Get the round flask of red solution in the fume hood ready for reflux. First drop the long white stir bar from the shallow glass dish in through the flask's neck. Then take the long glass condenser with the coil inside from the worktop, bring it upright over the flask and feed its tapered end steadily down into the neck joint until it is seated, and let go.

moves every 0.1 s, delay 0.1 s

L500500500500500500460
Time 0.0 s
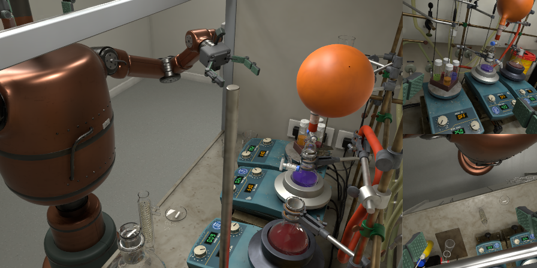C531 R414548436500600500545500589138e344525402 L530612517555524420417504444138e459648629

L496504497500500500460
L490510492500500500460
L480520484501501500460
L471530477503503501460
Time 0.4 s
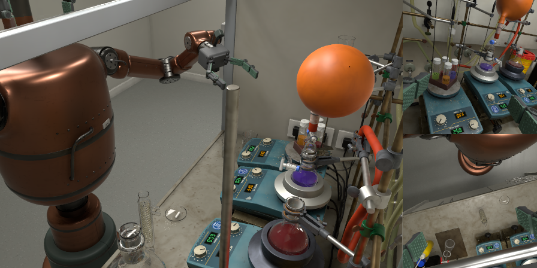C531 R415548436500600500545500589138e344525402 L528614515555524420417504444121e459649629

L466539471506505501460
L463545468509508501460
L463548467511510502460
L464550468513512502460
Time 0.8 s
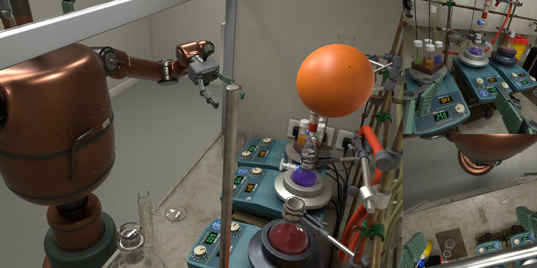C531 R414548436500600500545500589138e344525402 L517627506550530419414507450085e458652629

L465552468515513502460
L467553468517515501460
L468554468518516501460
L470554469520518501468
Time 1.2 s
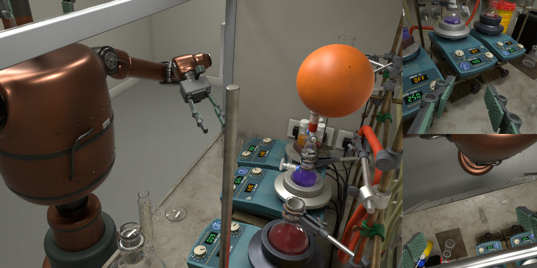C531 R414548436500600500545500589138e344525402 L505645495537545419407514465049e462652625

L471555469521520502500
L472555469523521502500
L472555468525522502500
L472555468526523502500
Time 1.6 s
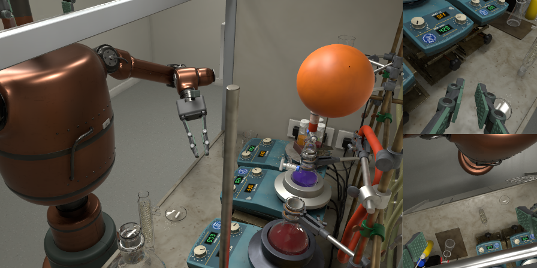C531 R414548436500600500545500589138e344525402 L496664484518565426402517491021e472651615

L471554468526523503500
L471554469526523504500
L472553470525521504500e525506426
L474552473524520505500
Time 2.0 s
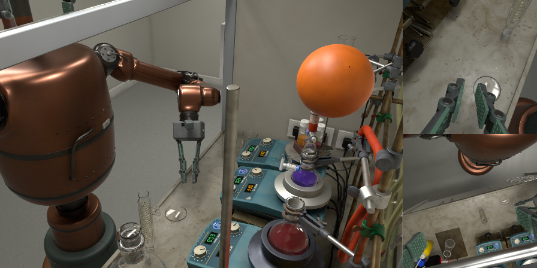C531 R415548436500600500545500589138e344525402 L486682473498585447403512523021e484652594

L478546478519515504500
L485537485513510503500
L492525492
hold
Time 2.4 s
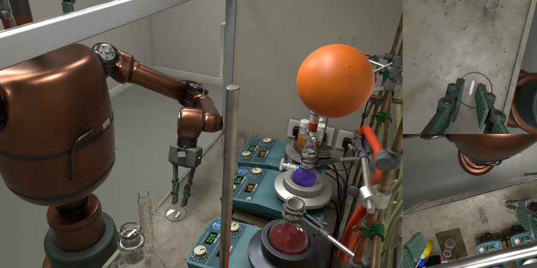C531 R415548435500600500545500589138e345525402 L479698465486594468408501540021e489654573

hold
L500500500500500500500
hold
hold
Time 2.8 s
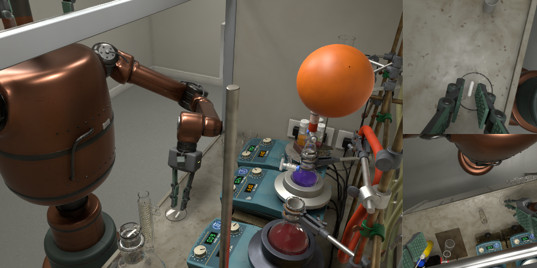C531 R415548436500600500545500589138e344525402 L479700465486594469409500541021e489655571

L498503501
L496508501
L494514501
L493517501
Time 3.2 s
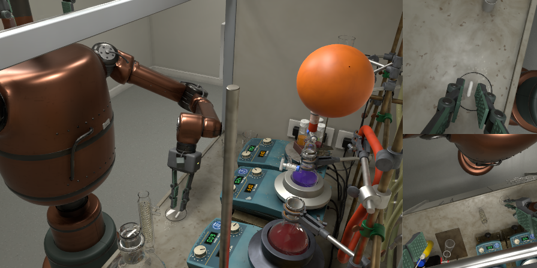C531 R415548436500600500545500589138e344525402 L478701465486594469409500541021e489655571

L494517500
L496515500
L498513499
L499511499
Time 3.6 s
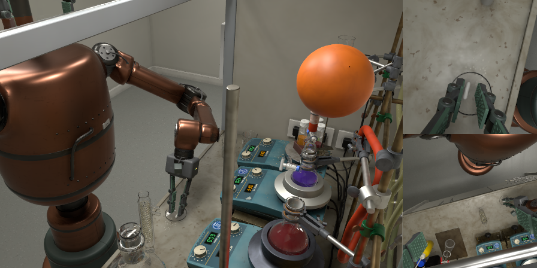C531 R414548436500600500545500589138e344525402 L477707465486594469409500541021e487658572

hold
hold
L500501500
hold
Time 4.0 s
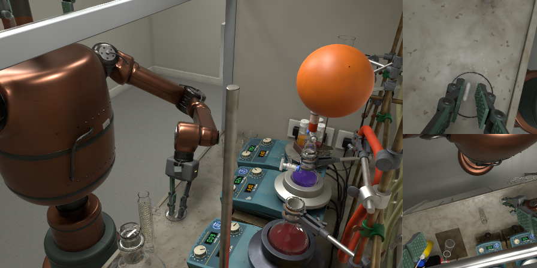C531 R414548436500600500545500589138e345525402 L476709465486594469409500541021e486659572

hold
L500501500500500500490
L500501500500500500490
L500501500500500500490
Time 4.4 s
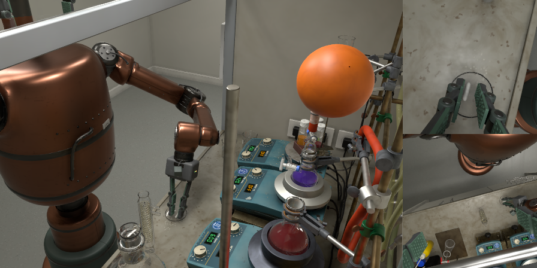C531 R414548436500600500545500589138e345525402 L476709465486594469409500541021e486659572

L500501500500500500482
hold
hold
hold
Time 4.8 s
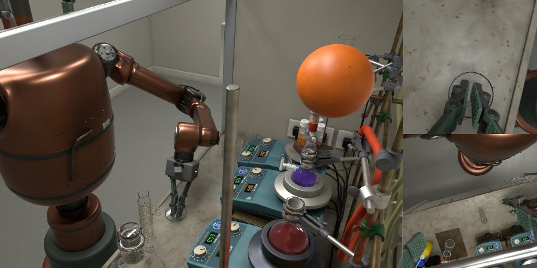C531 R414548436500600500545500589138e344525402 L477709465486594469409500541007e486659572

hold
hold
hold
L500490499
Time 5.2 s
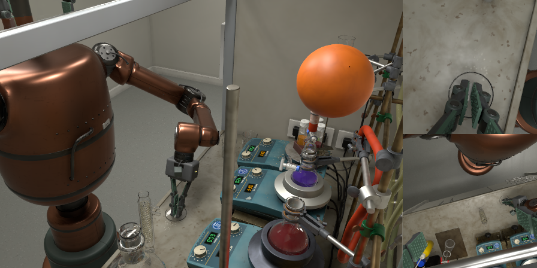C531 R414548436500600500545500589138e344525402 L477709465486594469409500541007e486659572

L501478497
L503461492
L505450486499499500500
L508443477495498499500e511481481
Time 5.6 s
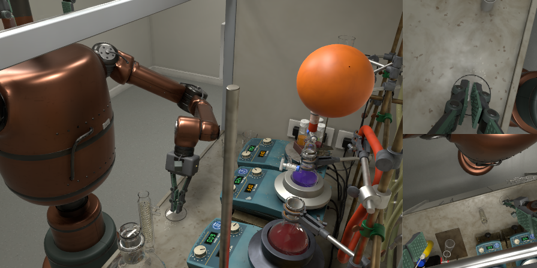C531 R415548436500600500545500589138e345525402 L477701464486594469409500541007e488656570

L510441470490496498500
L513442465485494498500
L514444462482492498500
L516446459479491498500
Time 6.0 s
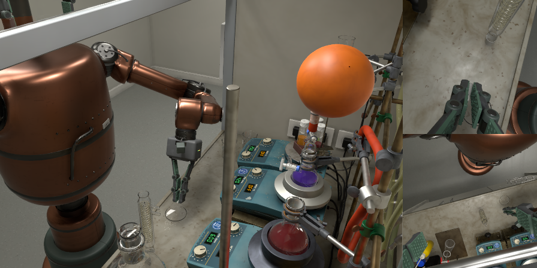C531 R414548435500600500545500589138e344525402 L481681453490590457407506536007e492650564

L517447457478491498500
L519448456478490498500
L520448455477490499500
L521449455477489500500e496508484
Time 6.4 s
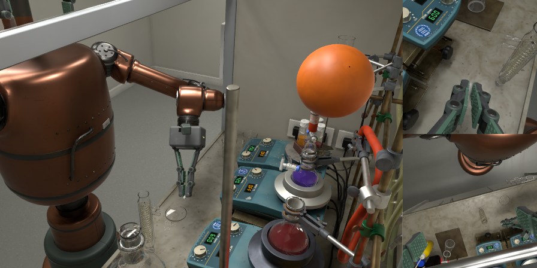C531 R414548436500600500545500589138e344525402 L487663439497577436404515523007e492648561

L522451455476489500500
L524452456476488501500
L525452456476488501500
L526452456477487501500
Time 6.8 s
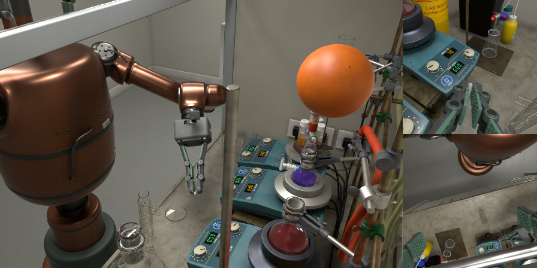C531 R415548436500600500545500589138e344525402 L494646423506557418402518506007e491651554

L528453455477487501500
L529455455477487502500
L530456455477488502500
L532457455478488501500
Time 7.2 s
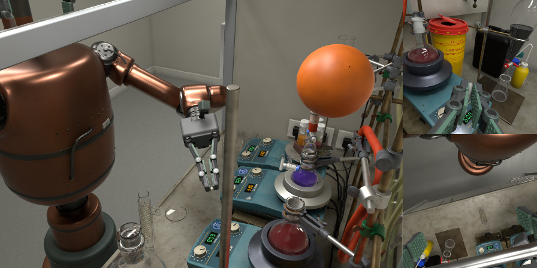C531 R414548436500600500545500589138e344525402 L504631408518535408402515487007e489652545

L534459455478488501500
L536462455478488501500
L537465454479488501500
L538469454480488500500
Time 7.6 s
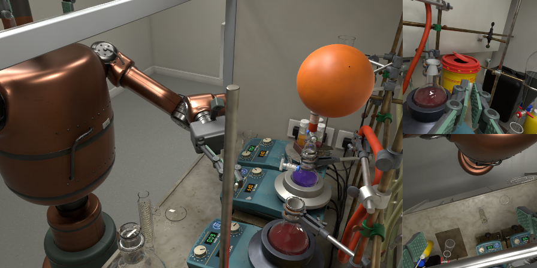C531 R414548436500600500545500589138e344525402 L516616393529511405404508472007e485653532

L536475455481489500500
L529485462485491499500
L520494471490494499500
L511500483
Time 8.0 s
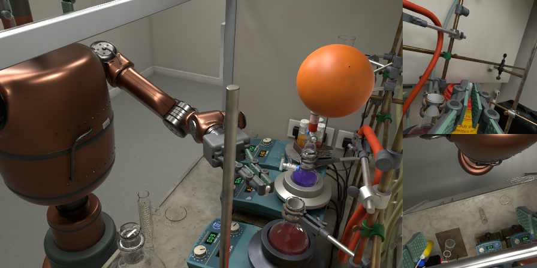C531 R414548435500600500545500589138e344525402 L527608378540492409408501460007e480650517

L505501493498498500500
hold
hold
hold
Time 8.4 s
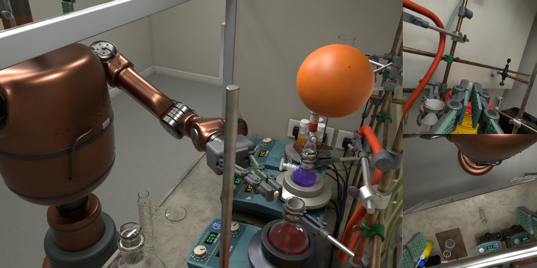C531 R414548436500600500545500589138e344525402 L529608375542489410409500458007e478649512

L503500501
L508501503
L515501506
L520503509
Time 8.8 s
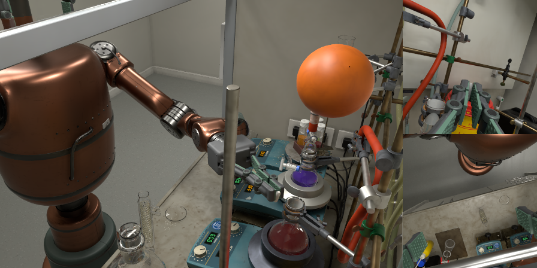C531 R414548435500600500545500589138e344525402 L530609375542489410409500458007e478648512

L524503510
L523504510
L519506508
L513509506
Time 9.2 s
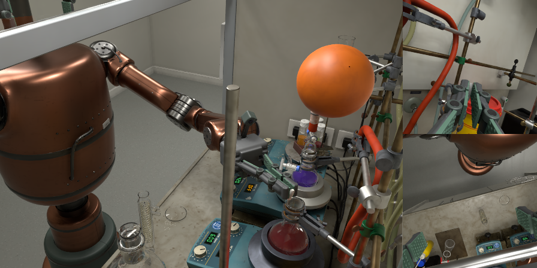C531 R415548435500600500545500589138e344525402 L538610378542489410409500458007e483643516

L507510504
L503510502
L501506501
hold
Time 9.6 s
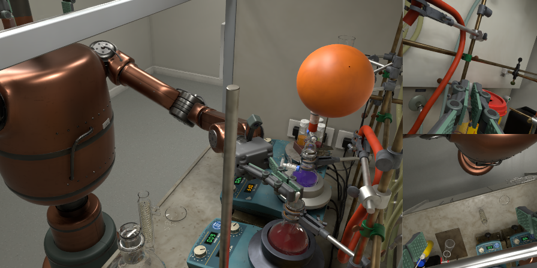C531 R414548435500600500545500589138e344525402 L541613380542489410409500458007e485641519

L500501500
hold
hold
hold
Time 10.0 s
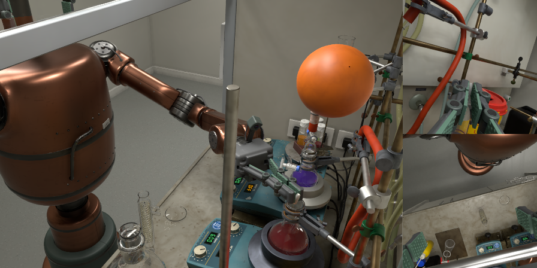C531 R414548435500600500545500589138e344525402 L541614380542489410409500458007e485641519

L500499501500500500540
L500498501500500500540
L500498501500500500540
L500498500500500500540
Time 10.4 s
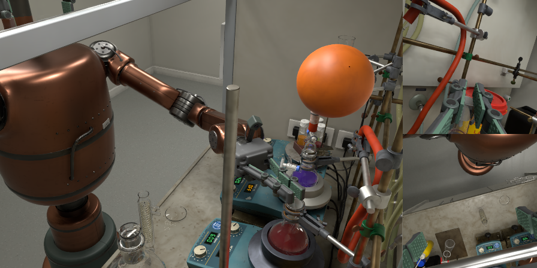C531 R414548435500600500545500589138e344525402 L541614380542490410409500458018e485641519

L499498500500500500540
L498498501500500500540
L494498508500500500540
L488498518
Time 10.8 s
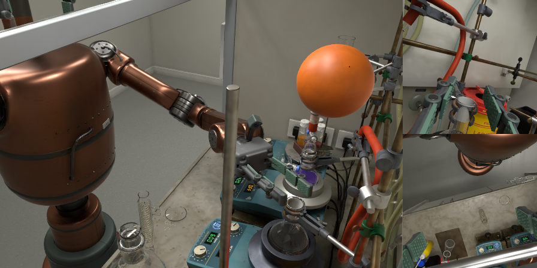C531 R415548435500600500545500589138e344525402 L541613380542490410409500458048e485641519

L478500531501502500500
L468504541503505500500
L461510547505507500500
L456516548506509500500e505526553
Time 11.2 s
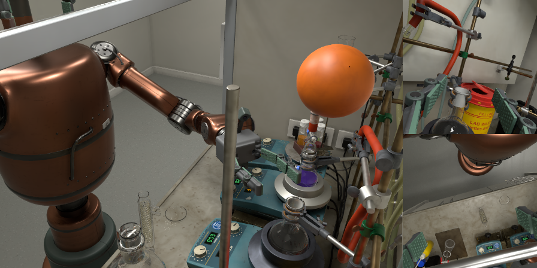C531 R414548435500600500545500589138e344525402 L533614390539492408408500460079e483652525

L454521547506510500500
L453524546507511500500
L453527545507511500500
L454529544508511500500
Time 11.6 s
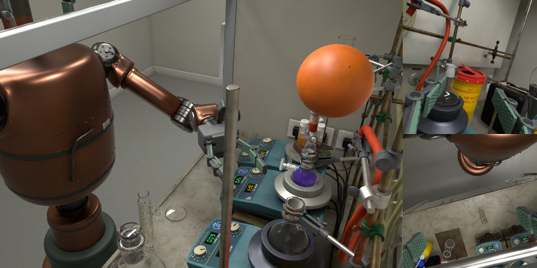C531 R415548435500600500545500589138e344525402 L518621406530498405405503470079e484661543

L454533543508511500500
L455534542508511501500
L456537541508511501500
L457538540509512501500
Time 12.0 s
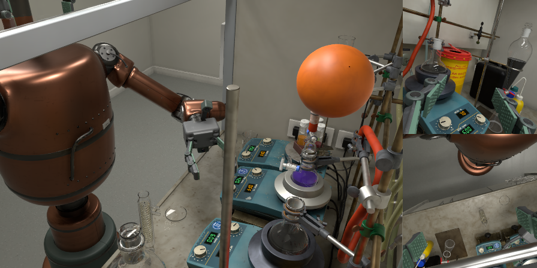C531 R414548436500600500545500589138e344525402 L503631421519507402402505481079e483666561

L457541539509512500500e495497550
L459543537509512501500
L460546535510511501500
L461549533510511501500
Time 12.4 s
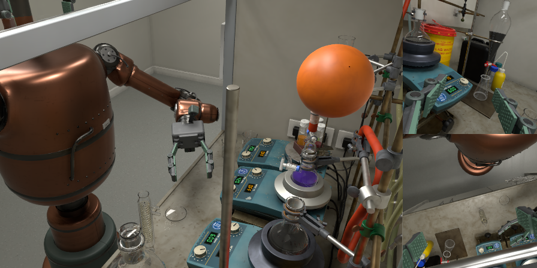C531 R415548436500600500545500589138e344525402 L489645434507517402400506494079e481666578

L462551530510511501500
L463554527510512501500
L466556523511512501500
L469559518511511502500
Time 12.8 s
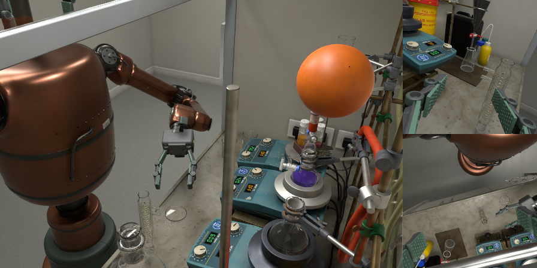C531 R414548436500600500545500589138e344525402 L478660443496527404400505506079e476667590

L472560510511510502500
L475557502510509502500
L481544493508507501500
L487531488505504501500
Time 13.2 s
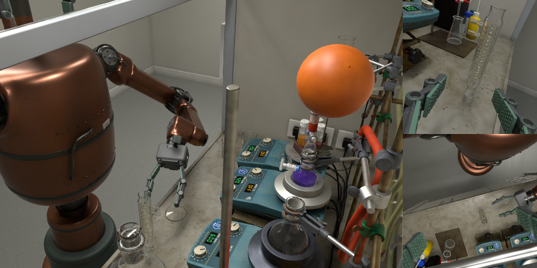C531 R414548436500600500545500589138e344525402 L467682447483539410402501519079e472670593

L493516490
hold
hold
hold
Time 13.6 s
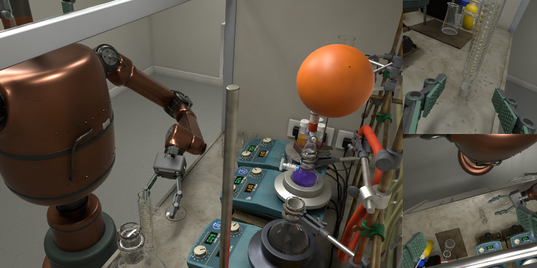C531 R414548435500600500545500589138e344525402 L464688444481542411402500521079e472673589

hold
hold
L499501494500500500479
L497502489
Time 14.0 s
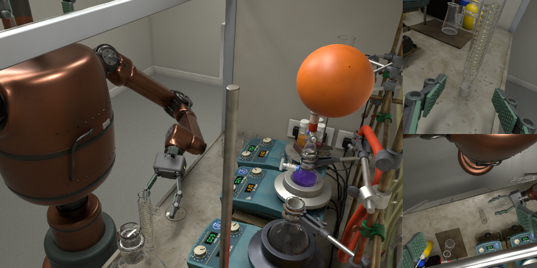C531 R415548436500600500545500589138e344525402 L465688444481542411402500521079e472673589

L495505479
L493506472
L493508466
L492507464
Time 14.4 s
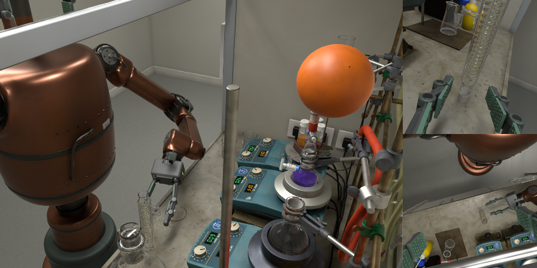C531 R415548436500600500545500589138e344525402 L463690437480542411402500522058e473674583

L492508466
L493507470
L495505477
L496504483
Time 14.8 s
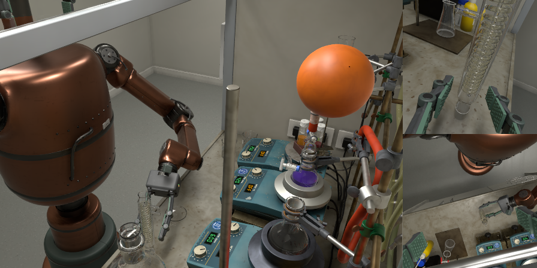C531 R414548435500600500545500589138e345525402 L460692426480542411402500522058e473677572

L498502490
hold
hold
hold
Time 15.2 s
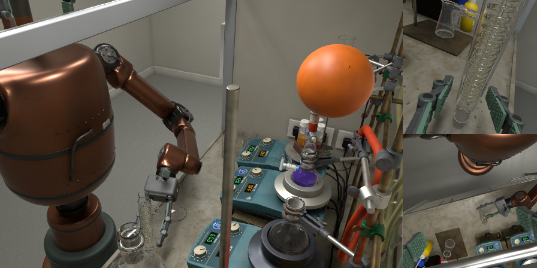C531 R414548436500600500545500589138e345525402 L460693422480542411402500522058e473677567

L500500501500500500460
L500500500500500500460
L500500500500500500460
L500500500500500500460
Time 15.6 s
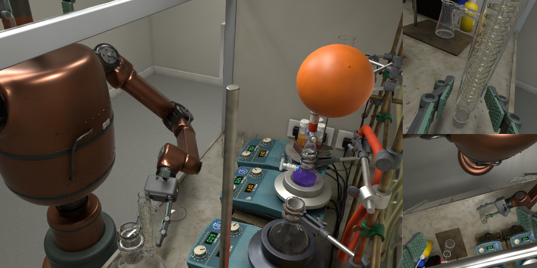C531 R414548436500600500545500589138e344525402 L460693422480542411402500521051e473677567

L500500500500500500460
L500500501500500500462
hold
hold
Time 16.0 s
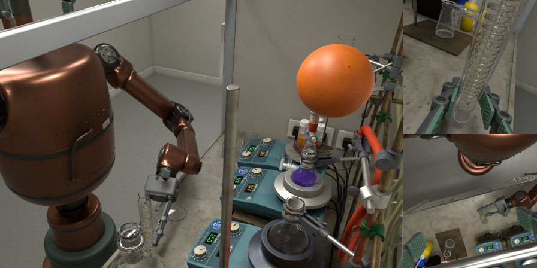C531 R414548436500600500545500589138e344525402 L460693422480542411402500522033e473677567

L500500500
hold
hold
L500490500
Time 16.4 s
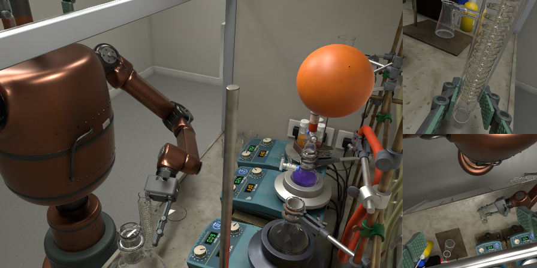C531 R414548436500600500545500589138e344525402 L460693422480542411402500522033e473677567

L501478500
L504458497500499500500
L506445495500497500500
L510437492500494500500
